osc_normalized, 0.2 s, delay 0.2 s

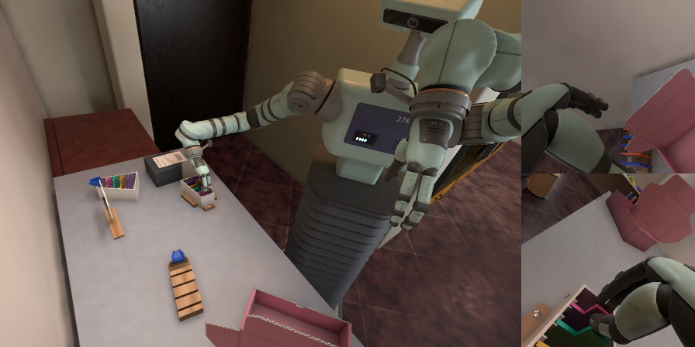R 168 -514 75, 10 11 -99, 70 70 15, 10, tips 13 31 103, 18 52 105, 5 54 105. L 484 -62 473, 0 0 -100, -100 0 0, 81, tips 13 10 103, 18 -89 104, 3 -90 105. Base. Camera 799 -204 693, -78 -14 -61, -27 95 13

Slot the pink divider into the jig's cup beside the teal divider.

[0.008, -0.002, 0.087, -0.002, 0.004, -0.056, 0.55, 0.000, -0.009, 0.003, -0.003, -0.007, 0.001, 0.000, 0.000, 0.000, -0.001, -0.004, 0.000, 0.000, 0.000, 0.000, -1.00, 0.000, 0.000, 0.000, 0.000, 0.000, 0.000, 0.000, 0.000, 0.000, 0.000, 0.000, 0.000]
